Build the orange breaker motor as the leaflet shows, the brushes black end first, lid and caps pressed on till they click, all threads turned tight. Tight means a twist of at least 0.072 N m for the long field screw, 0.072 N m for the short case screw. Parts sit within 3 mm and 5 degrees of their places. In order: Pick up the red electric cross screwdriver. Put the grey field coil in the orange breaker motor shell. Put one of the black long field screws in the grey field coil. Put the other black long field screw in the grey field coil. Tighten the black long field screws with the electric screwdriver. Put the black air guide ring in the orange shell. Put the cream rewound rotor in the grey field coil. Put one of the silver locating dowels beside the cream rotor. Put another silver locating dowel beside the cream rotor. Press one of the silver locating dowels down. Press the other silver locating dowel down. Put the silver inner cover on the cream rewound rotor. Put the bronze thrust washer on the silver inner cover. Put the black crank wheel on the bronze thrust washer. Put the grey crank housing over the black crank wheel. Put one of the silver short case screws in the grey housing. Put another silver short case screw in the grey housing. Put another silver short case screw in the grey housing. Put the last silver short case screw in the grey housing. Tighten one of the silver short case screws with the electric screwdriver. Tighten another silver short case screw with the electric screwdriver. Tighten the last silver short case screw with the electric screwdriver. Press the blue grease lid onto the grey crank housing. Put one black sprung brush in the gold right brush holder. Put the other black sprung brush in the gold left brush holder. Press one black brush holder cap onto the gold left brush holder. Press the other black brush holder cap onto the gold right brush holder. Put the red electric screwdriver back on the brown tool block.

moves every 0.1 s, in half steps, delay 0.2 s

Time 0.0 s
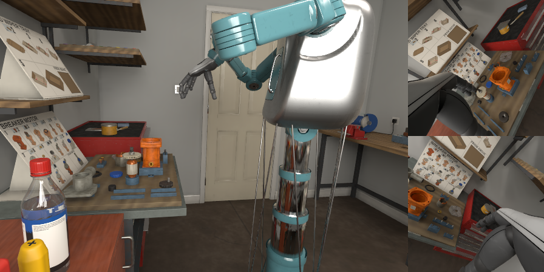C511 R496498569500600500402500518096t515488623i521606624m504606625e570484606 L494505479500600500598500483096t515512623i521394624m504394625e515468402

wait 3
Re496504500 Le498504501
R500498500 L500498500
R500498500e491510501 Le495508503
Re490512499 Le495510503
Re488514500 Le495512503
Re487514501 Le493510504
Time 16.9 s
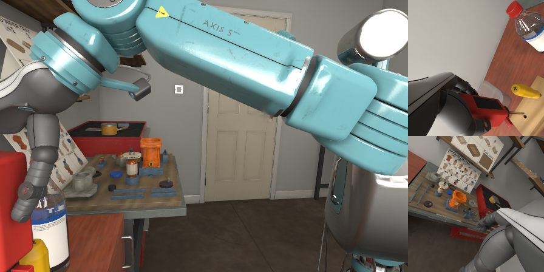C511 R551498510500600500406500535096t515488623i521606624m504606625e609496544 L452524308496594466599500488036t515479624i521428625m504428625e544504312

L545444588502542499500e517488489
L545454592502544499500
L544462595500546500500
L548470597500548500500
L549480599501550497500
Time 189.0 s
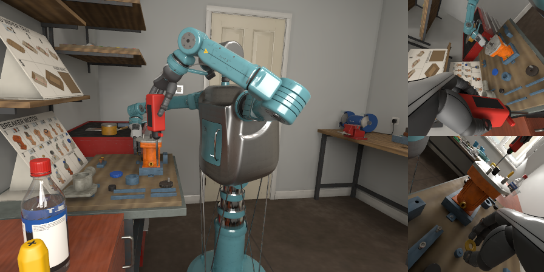C511 R420572540500600500518500402020t515529624i524565625m507564625e437520630 L464516430471593477562500421036t516480625i522428626m505428626e549505402

R505392490e491462489
R512402474e484466477
R525418449
R537444427
R543472414
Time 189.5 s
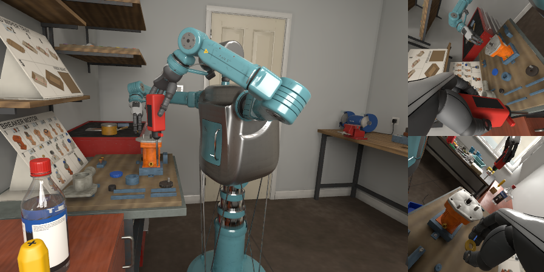C511 R423545534500600500518500402020t515529624i524565625m507564625e433511625 L464516430472593477562500421036t516480625i522428626m505428626e549504402

R542490413
R539500422e475486429
R529508440e484490447
R518522465
R509524485
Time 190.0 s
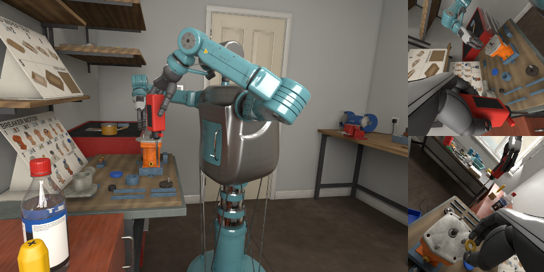C511 R433542513500600500518501402020t515529624i524565625m507564625e426507607 L464516430472593477562500421036t516480625i522428626m505428626e549505402

R504514495
hold
hold
hold
R499510503499500503500t501504500i499497500m500497499
R499520503496500505500
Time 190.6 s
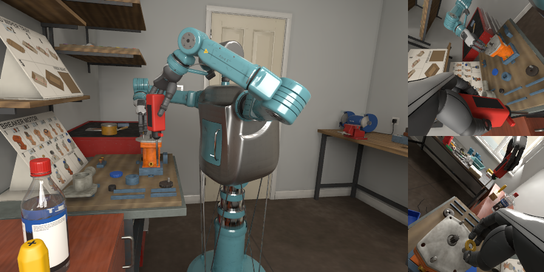C511 R434545511500600500518500402020t515529624i524565625m507564625e425508605 L464516430471593477562500421036t516480625i522428626m505428626e549504402

R500522500
R500518500
R500510500
Rt499504499i500497499m500497500
Rm500498500
